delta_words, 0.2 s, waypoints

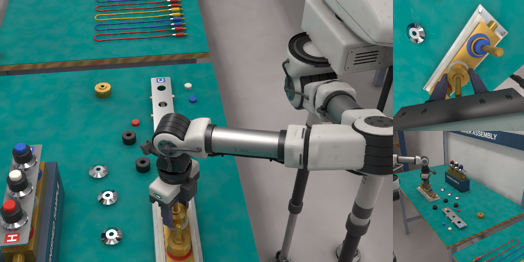R -43 883 713, 0 100 0, 56 0 83, 47. Base. Camera 959, 0 67 74, 100 0 0

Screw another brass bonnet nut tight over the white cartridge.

R down 1 near 1 cw 45 close 11 B500500500
